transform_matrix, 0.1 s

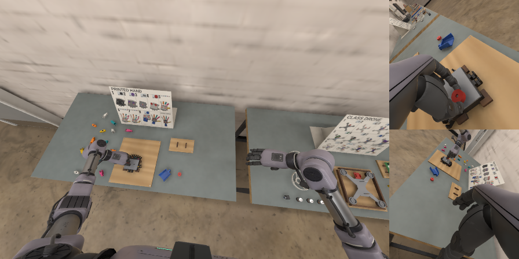R 340 -300 299, 0 0 -100, 18 98 0, 96, tips 15 -12 123, 26 105 124, 5 106 125, -16 106 122, -40 102 103. L 302 476 49, 2 0 -100, 8 100 0, 9, tips 15 -29 124, 22 -63 126, 5 -44 63, -12 -43 56, -28 -40 50. Base. Camera 218 7 944, 39 4 -92, 11 -99 0
right matrix: -0.984 0.176 0.003 0.340 0.176 0.984 0.003 -0.300 -0.003 0.004 -1.000 0.299; gripper: 0.096; thumb: 0.015 -0.012 0.123; index: 0.026 0.105 0.124; middle: 0.005 0.106 0.125; ring: -0.016 0.106 0.122; little: -0.040 0.102 0.103
left matrix: -0.997 0.078 0.016 0.302 0.078 0.997 0.000 0.476 -0.016 0.001 -1.000 0.049; gripper: 0.009; thumb: 0.015 -0.029 0.124; index: 0.022 -0.063 0.126; middle: 0.005 -0.044 0.063; ring: -0.012 -0.043 0.056; little: -0.028 -0.040 0.050
base: 0.000 0.000 0.000

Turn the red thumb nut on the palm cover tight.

right matrix: -0.984 0.176 0.003 0.340 0.176 0.984 0.005 -0.300 -0.002 0.005 -1.000 0.299
left matrix: -0.866 0.499 -0.002 0.301 0.499 0.866 0.003 0.474 0.003 0.002 -1.000 0.049; gripper: 0.000; thumb: 0.016 -0.043 0.120; index: 0.021 -0.050 0.121; little: -0.027 -0.040 0.050
